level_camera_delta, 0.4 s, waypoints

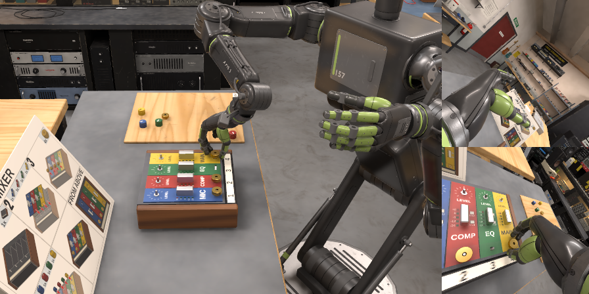R -4 688 1010, 0 100 0, -81 0 58, 28, tips 15 25 125, 24 68 126, 6 68 125, -10 43 56, -22 41 51. L 195 363 676, -95 -9 29, 28 13 95, 96, tips 15 12 123, 21 -106 124, 4 -106 125, -13 -107 122, -28 -104 102. Base. Camera 782, 1 55 83, 100 -2 0

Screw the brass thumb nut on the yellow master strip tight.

R500500501500493500504t500498500i500502500m500502500r500498507l500499506 L500500500500500500500 B500500500
